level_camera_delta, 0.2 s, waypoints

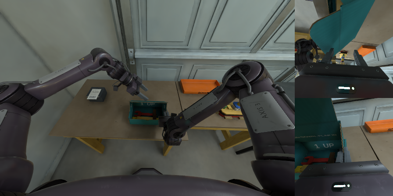R 120 554 362, -1 32 95, 100 2 1, 2. L -10 413 392, 64 77 1, -3 1 100, 64. Base. Head 0 49. Camera 663, 0 75 66, 100 0 0

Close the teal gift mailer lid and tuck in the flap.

R499501500499500500501 L499506495500500500500 B500500500 E500499
